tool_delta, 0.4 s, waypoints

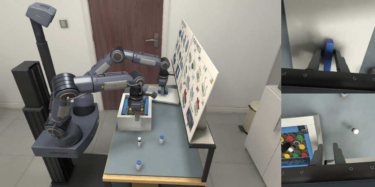R -29 639 804, -1 100 1, -6 1 -100, 23. L 150 728 1202, 0 100 0, -27 0 -96, 33. Base. Camera 774, -1 52 85, 100 2 0

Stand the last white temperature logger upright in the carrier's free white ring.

R517590539500500500500 L500500500500500500500 B500500500
